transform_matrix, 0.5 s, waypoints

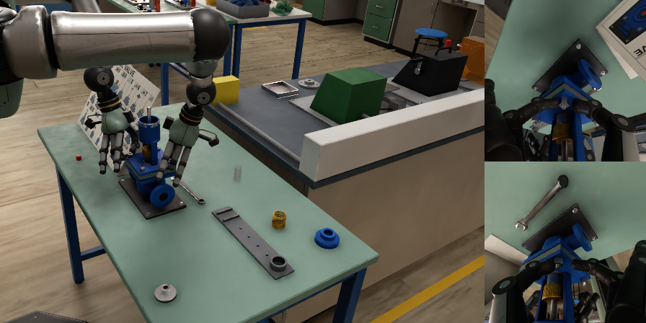R 474 -56 126, -28 19 -94, -55 -84 -1, 22, tips 0 -23 131, 23 103 129, 0 17 131, -23 101 130. L 395 39 121, 22 -26 -94, 78 63 0, 17, tips 0 19 129, 23 -102 129, 0 -16 131, -23 -103 129. Base. Camera -10 -1040 778, 52 69 -50, 83 -56 7
right matrix: 0.789 -0.547 -0.278 0.474 -0.513 -0.837 0.191 -0.056 -0.338 -0.008 -0.941 0.126; gripper: 0.022; thumb: 0.000 -0.023 0.131; index: 0.023 0.103 0.129; middle: 0.000 0.017 0.131; ring: -0.023 0.101 0.130
left matrix: -0.587 0.781 0.216 0.395 0.735 0.625 -0.262 0.039 -0.340 0.005 -0.940 0.121; gripper: 0.017; thumb: 0.000 0.019 0.129; index: 0.023 -0.102 0.129; middle: 0.000 -0.016 0.131; ring: -0.023 -0.103 0.129
base: 0.000 0.000 0.000

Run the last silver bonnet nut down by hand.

right matrix: 0.784 -0.552 -0.285 0.466 -0.519 -0.834 0.187 -0.037 -0.341 0.002 -0.940 0.122; gripper: 0.016; thumb: 0.000 -0.017 0.128; middle: 0.000 0.016 0.131; ring: -0.023 0.104 0.128
left matrix: -0.587 0.780 0.215 0.397 0.735 0.625 -0.261 0.038 -0.338 0.005 -0.941 0.121; middle: 0.000 -0.017 0.131; ring: -0.023 -0.104 0.129
base: 0.000 0.000 -0.002
